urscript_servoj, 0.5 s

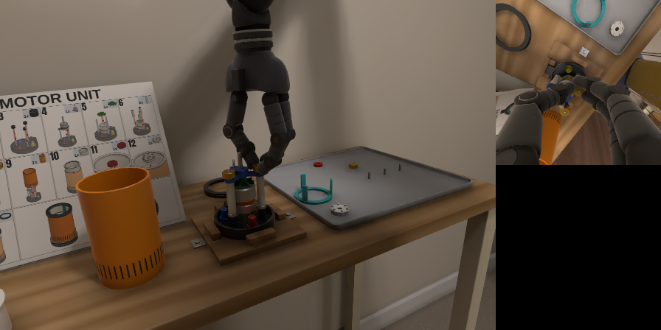R joints 94 27 -118 127 -67 -12 1, 526 -76 134, 0 0 -100, -99 -11 0, 3, tips 0 -17 174, 15 0 173, -15 16 177. Torso joints 897. Base. Camera 163 308 307, 68 -66 -32, -71 -70 -7
servoj([1.6476, 0.4676, -2.0549, 2.2207, -1.1685, -0.2090, 0.0172])
rq_move(250)
set_thumb([0.000, -0.017, 0.174])
set_index([0.015, 0.000, 0.173])
set_middle([-0.015, 0.016, 0.177])
set_torso([0.897])
set_base([0.000, 0.000, 0.0000])

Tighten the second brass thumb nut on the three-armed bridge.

servoj([1.6133, 0.4724, -2.0117, 2.2318, -1.2130, -0.2225, 0.9325])
rq_move(255)
set_thumb([0.000, 0.002, 0.166])
set_index([0.015, -0.009, 0.170])
set_middle([-0.015, -0.004, 0.169])
set_base([0.000, 0.000, 0.0001])
